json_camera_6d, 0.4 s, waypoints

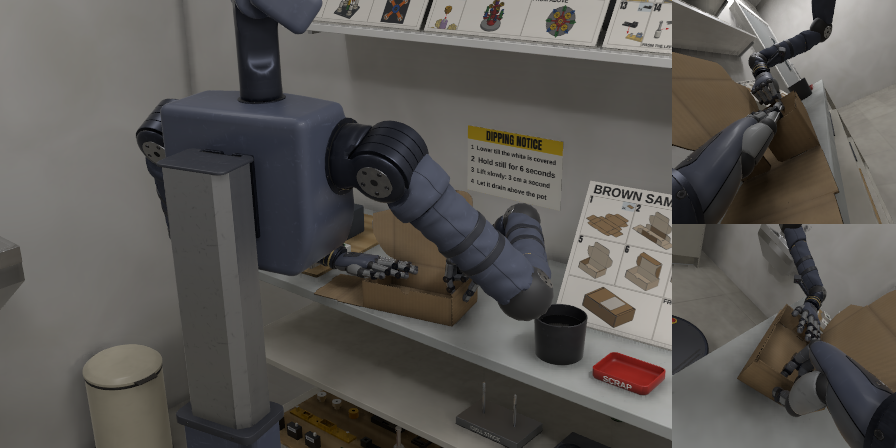R 266 150 1903, -5 91 41, -86 -25 45, 2, tips 16 35 123, 16 60 124, 7 44 66, -10 42 59, -22 41 54. L 101 170 2018, 49 87 -6, -72 44 54, 28, tips 54 -104 74, 26 -141 100, 4 -153 102, -18 -145 97, -40 -125 83. Base. Camera 878, -4 -93 -36
{"right": {"position": [0.266, 0.150, 1.903], "rotation": [-0.511, 0.335, -0.792, -0.858, -0.250, 0.448], "gripper": 0.002, "thumb": [0.016, 0.035, 0.123], "index": [0.016, 0.060, 0.124], "middle": [0.007, 0.044, 0.066], "ring": [-0.010, 0.042, 0.059], "little": [-0.022, 0.041, 0.054]}, "left": {"position": [0.101, 0.170, 2.018], "rotation": [-0.498, 0.220, -0.839, -0.716, 0.442, 0.540], "gripper": 0.028, "thumb": [0.054, -0.104, 0.074], "index": [0.026, -0.141, 0.100], "middle": [0.004, -0.153, 0.102], "ring": [-0.018, -0.145, 0.097], "little": [-0.040, -0.125, 0.083]}, "base": [0.000, 0.000, 0.000]}

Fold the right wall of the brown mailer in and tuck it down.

{"right": {"position": [0.265, 0.168, 1.914], "rotation": [-0.511, 0.329, -0.794, -0.856, -0.273, 0.438], "gripper": 0.000, "thumb": [0.019, 0.064, 0.109], "index": [0.021, 0.034, 0.111], "middle": [0.007, 0.044, 0.066], "ring": [-0.011, 0.042, 0.059], "little": [-0.021, 0.041, 0.054]}, "left": {"position": [0.099, 0.185, 2.023], "rotation": [-0.496, 0.178, -0.850, -0.732, 0.441, 0.519], "gripper": 0.029, "thumb": [0.051, -0.104, 0.076], "index": [0.026, -0.144, 0.097], "middle": [0.004, -0.154, 0.102], "ring": [-0.018, -0.145, 0.097], "little": [-0.043, -0.126, 0.078]}, "base": [0.000, 0.000, 0.000]}
